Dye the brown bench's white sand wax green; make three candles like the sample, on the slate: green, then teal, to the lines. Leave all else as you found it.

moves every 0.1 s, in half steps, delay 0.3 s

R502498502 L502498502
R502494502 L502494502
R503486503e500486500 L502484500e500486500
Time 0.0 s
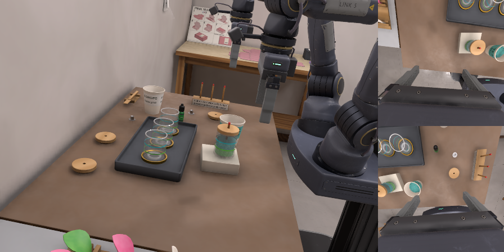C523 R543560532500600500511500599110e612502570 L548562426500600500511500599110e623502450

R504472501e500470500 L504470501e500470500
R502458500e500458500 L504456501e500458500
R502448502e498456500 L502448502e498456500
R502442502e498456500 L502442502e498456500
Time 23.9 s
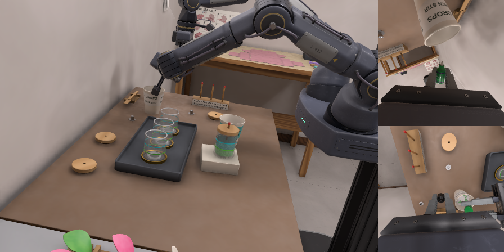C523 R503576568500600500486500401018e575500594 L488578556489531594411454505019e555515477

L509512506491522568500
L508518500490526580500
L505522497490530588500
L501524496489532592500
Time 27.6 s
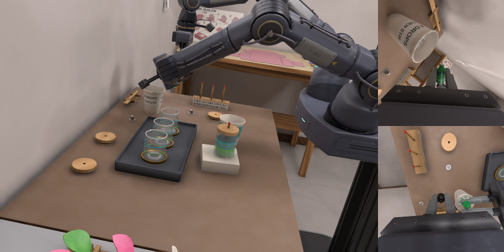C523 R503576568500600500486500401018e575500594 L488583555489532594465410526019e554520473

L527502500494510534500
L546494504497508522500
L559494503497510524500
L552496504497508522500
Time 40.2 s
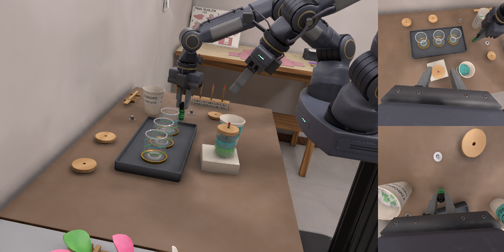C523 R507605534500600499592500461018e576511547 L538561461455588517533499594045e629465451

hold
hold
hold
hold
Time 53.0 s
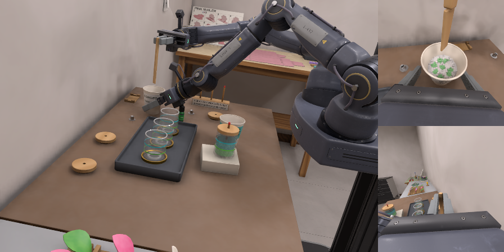C523 R479552547455500411411500545011e579539625 L478611549426559532540500592099e571515524

L500498498500500500460
L500498498500500500460
L502498498500500500460
hold
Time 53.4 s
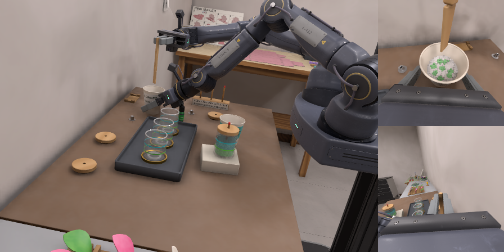C523 R480552547455500411411500545011e579539625 L478611549426559532540500592099e571516524

L502498498500500500461
hold
hold
hold
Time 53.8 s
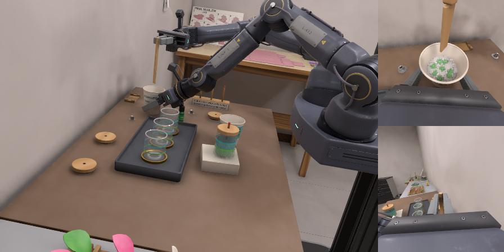C523 R480552547455500411411500545011e579539625 L478611549426559532540500592071e571516524

L500498498500500500493
hold
hold
hold
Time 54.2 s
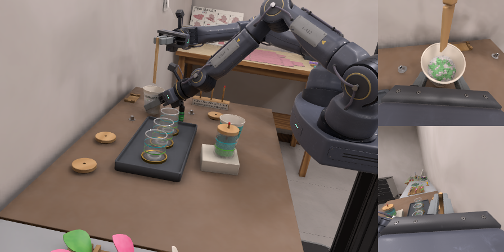C523 R480552547455500411411500545011e579539625 L478611549426559532540500592056e571516524

hold
L502498498500500500490
L502498498500500500490
hold
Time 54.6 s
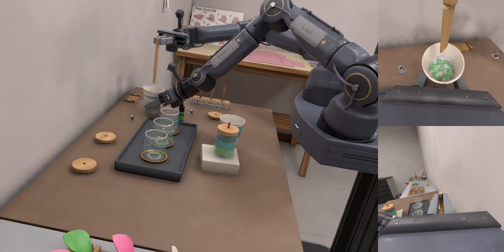C523 R480552547455500411411500545011e579539625 L478611549426559532540500592053e571516524

L502498498500500500503
hold
hold
hold
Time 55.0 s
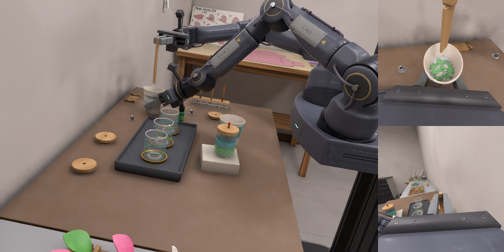C523 R480552547455500411411500545011e579539625 L478611549426559532540501592049e571516524

hold
L501500496502500500497
L501500496502500500494
hold
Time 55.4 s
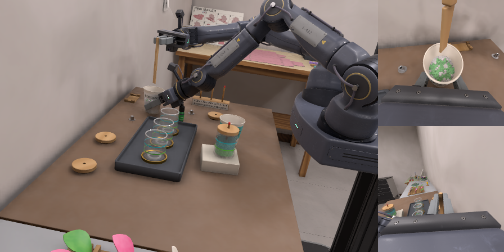C523 R480552547455500411411500545011e579539625 L478611549426559532540501592053e571516524

L502498498
hold
hold
hold
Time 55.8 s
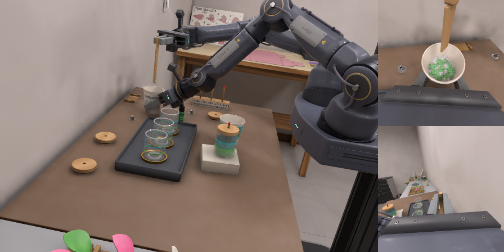C523 R480552547455500411411500545011e579539625 L478611549426559532540500592054e571516523

hold
L502498498500500500508
hold
hold
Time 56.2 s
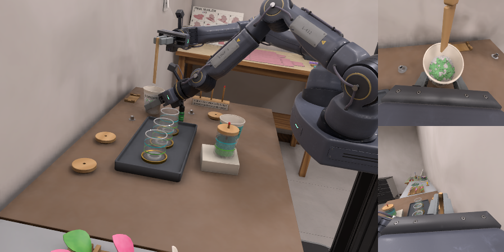C523 R480552547455500411411500545011e579539625 L478611549426559532540500592051e571516524

hold
hold
hold
R502510498
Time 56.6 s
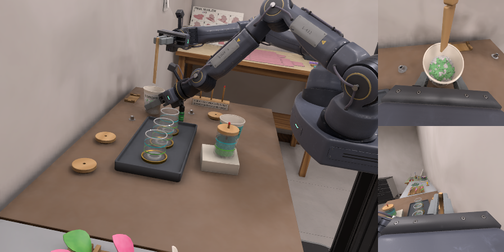C523 R480552547455500411411500545011e579539625 L478611549426559532540500592051e571515524

R502522498
R502540498
R502550498
R502546498500502500500
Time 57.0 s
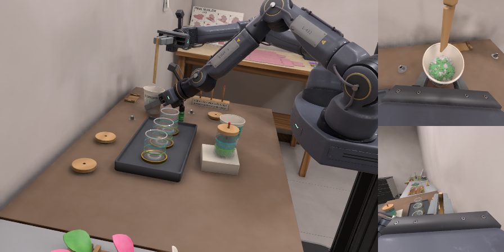C523 R480554547455500411411500545011e579541625 L478611549426559532540500592052e571515524

R502530500
R503522507498500500500
R501518513496500499500
R494520509
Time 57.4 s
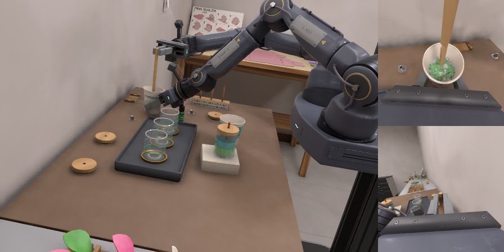C523 R480562547455499411411500545011e579546625 L478611549426559532540500592052e571515524

R486518497501500496500
R481518483503500495500
R483518474507500495500
R497520467509500498500
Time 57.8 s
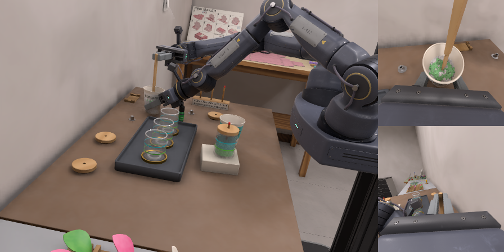C523 R479567550455498411411502545011e578550623 L478611549426559532540500592052e571515524

R513518468510500502500
R532518478506500508500
R541518493502500511500
R543518510497500512500e529530525
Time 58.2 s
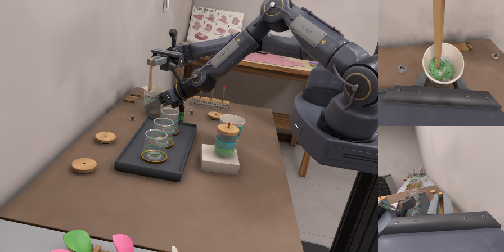C523 R476572545455503411411502545011e575550621 L478611549426559532540500592052e571515524

R538516523493498511500e532530524
R524512540488498508500
R507506549485500503500
R479498538489500493500
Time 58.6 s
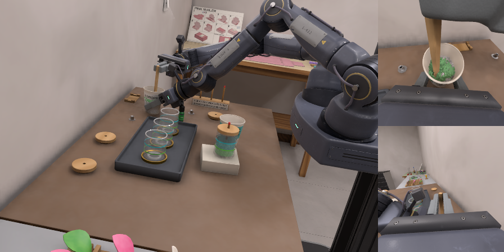C523 R484576544454501411411495546010e581555626 L478611549426559532540500592052e571516524

R457498517495500487500
R449498497502500484500
R455498482507500487500
R467496464510500490500
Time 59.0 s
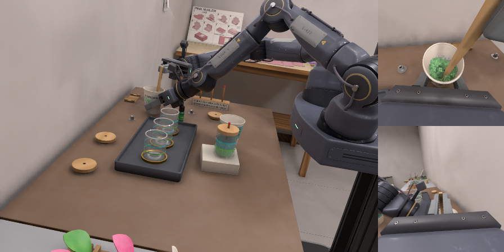C523 R483577553455493411411500545009e581558625 L478611549426559532540500592052e571516523

R480498452513500495500
R505498450514500501500
R527498455512500509500
R545500473505500513500
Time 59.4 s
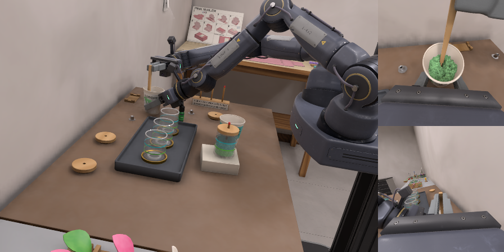C523 R474577549455502411411506545009e573553618 L478611549426559532539500592052e571516523

R550498495499500514500
R547496517493500513500
R538498531490498510500
R523498544486498507500
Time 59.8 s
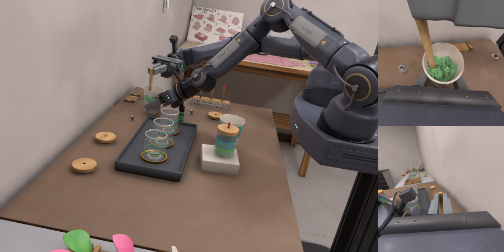C523 R480577542454505411411497546009e578553623 L478611549426559532540500592052e571516524

R505500550485498501500
R479498538489500493500
R457498519495500487500
R448498496502500484500
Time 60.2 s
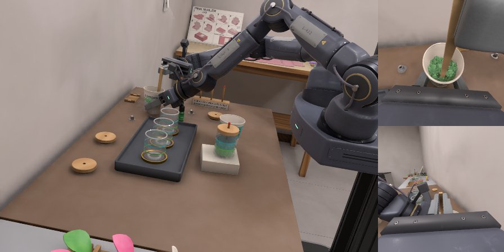C523 R486577549455495411411495545009e584559627 L478611549426559532540500592052e571516523

R453498481507500487500
R467498464512500491500
R482498453513502495500 L502498498
R505498450514502501500
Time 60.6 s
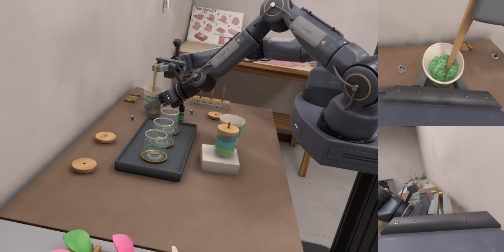C523 R477577552455496411411505545009e576556621 L478611549426559532539500592052e571516523

R529498455510500509500
R545498475505498513500
R550498497499498514500
R547496517493500513500
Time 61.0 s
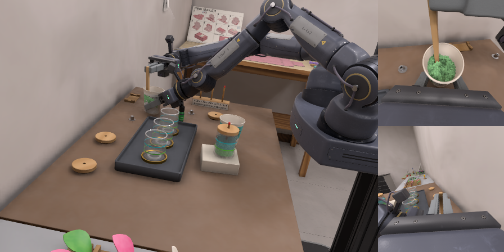C523 R475577543454506411411502546009e574552619 L478611549426559532539500592052e571516523

R538498531490500510500
R522498546487498505500
R503498552485498501500
R477500538489500493500
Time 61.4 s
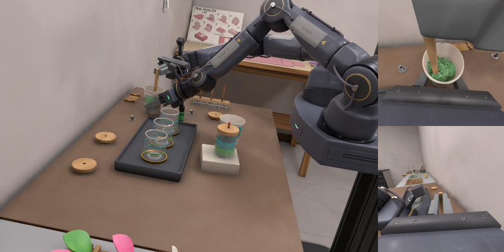C523 R483577543454502411411495546009e580555625 L478611549426559532540500592052e571516524

R457500517495500487500
R450498495504500484500
R453498479507500485500
R468498462512500491500
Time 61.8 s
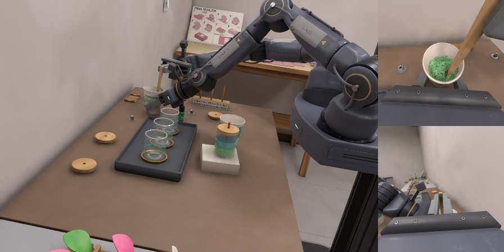C523 R483577553455492411411500545009e581559625 L478611549426559532540500592052e571516523

R482498453513500495500
R507498450514500501500
R530498458510500509500
R545498475505500513500
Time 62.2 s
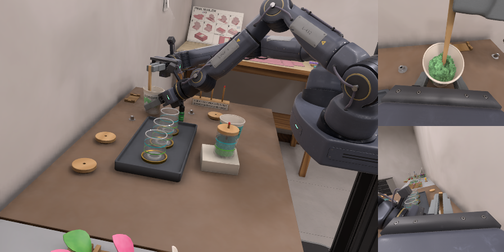C523 R474577550455500411411506545009e574555619 L478611549426559532539500592052e571516523

R550498495499500514500
R547496517493500513500
R538496529490498510500
R524498522492498506500
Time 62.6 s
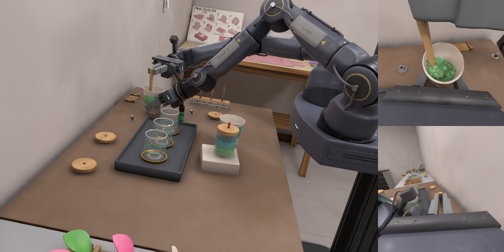C523 R478577542454506411411498546009e576552621 L478611549426559532539500592052e571516524

hold
hold
hold
hold
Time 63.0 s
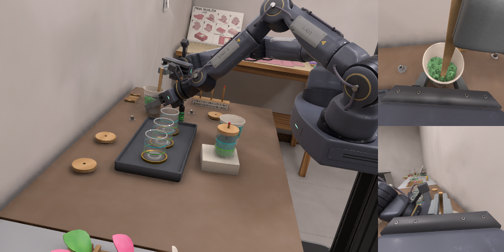C523 R486577546455497411411494545009e583558627 L478611549426559532540500592052e571516523

hold
R502500500
R502500500502500498500
hold
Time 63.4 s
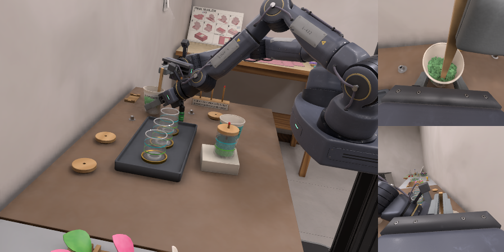C523 R486577546455497411411494545009e583558627 L478611549426559532540500592052e571516523

hold
hold
hold
R489498483505500495500
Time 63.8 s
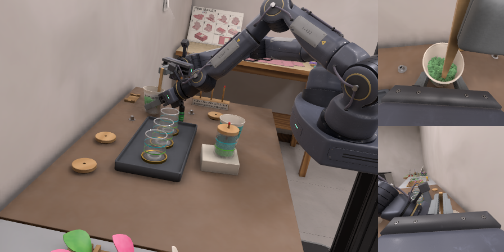C523 R486577546455498411411494545009e583558627 L478611549426559532540500592052e571516523

R475498468510500492500
R460498468509500488500
R452498485505502487500
R457498511496502489500
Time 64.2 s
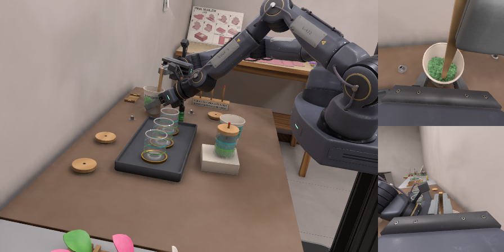C523 R484577544455501411411495545009e580555625 L478611549426559532540500592052e571516523

R467498529490502491500
R486498544486500497500
R508496547485500503500
R528496539488502508500
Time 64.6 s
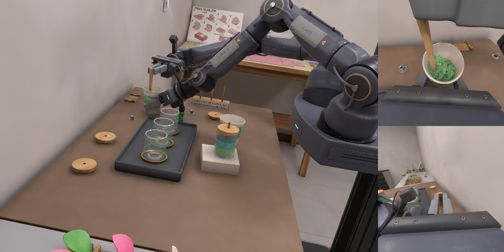C523 R476577543455506411411501545009e574552619 L478611549426559532539500592052e571516523

R543498526493502513500
R554498508498500516500
R555500492503500515500
R538500468510500509500
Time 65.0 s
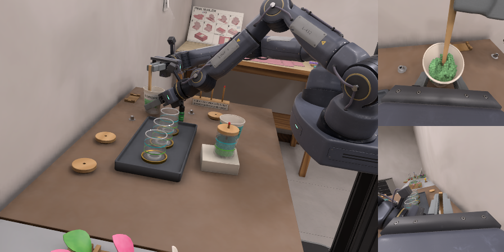C523 R476577552454497411411505546009e577557621 L478611549426559532540500592052e571516523

R516500448516500502500
R490498444515498495500
R473498455512498491500
R462498471507500487500
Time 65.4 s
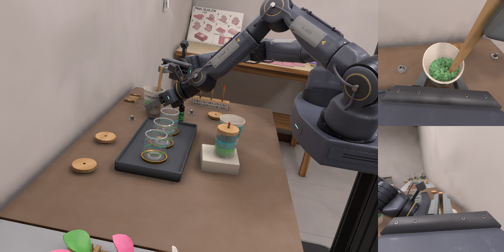C523 R486577550454495411411495546009e584558627 L478611549426559532540500592052e571516523

R454498487503502486500
R455498510496500489500
R466498531490500491500
R488498542486502497500
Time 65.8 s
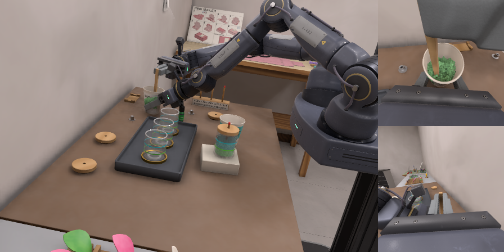C523 R480577542455505411411498545009e575552621 L478611549426559532539500592052e571516523

R510496545485502503500
R530496540490500510500
R543498526493500513500
R552498506497500514500
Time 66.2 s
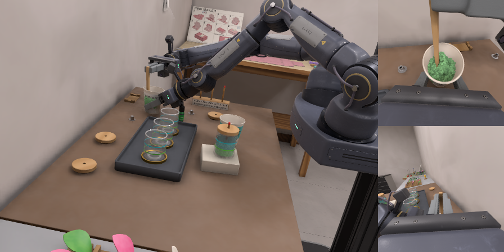C523 R474577548455503411411506545009e574554618 L478611549426559532540500592052e571516523

R554500490503500515500
R536498467510500509500
R513498450516500502500
R490498446515500495500
